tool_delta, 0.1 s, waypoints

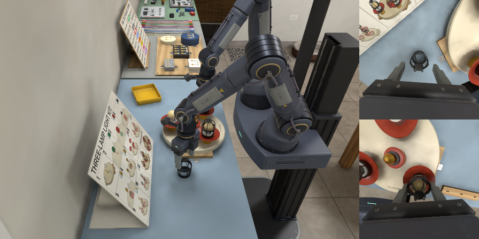R 130 736 1076, 0 100 0, -35 0 94, 57. L 38 774 758, 1 100 0, 60 0 80, 74. Base. Camera 854, 1 61 79, 100 -2 0

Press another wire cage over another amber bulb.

R500500498500500499488 L500500528500500500500 B500500500
